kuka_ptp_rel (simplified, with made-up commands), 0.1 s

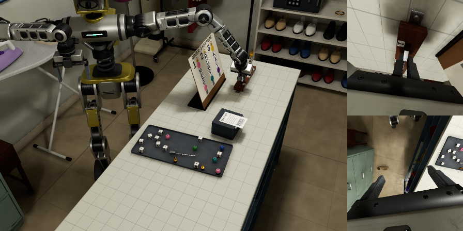R joints 118 29 -95 110 -64 90 -100, 357 -69 332, 0 0 -100, 0 100 0, 110. L joints -24 105 -64 67 -52 37 -71, 24 750 56, -42 24 -88, -50 -87 0, 11. Torso joints 474. Base. Camera 1581 310 1113, -77 2 -64, 6 100 -4

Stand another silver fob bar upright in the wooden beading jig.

R: PTP_REL {A1 -0.02, A2 0.06, A3 -0.01, A4 0.00, A5 -0.02, A6 0.00, A7 -0.06}
L: PTP_REL {A1 -3.23, A2 -0.28, A3 1.88, A4 0.04, A5 -4.96, A6 0.04, A7 4.37}
L: GRIP(0.0)
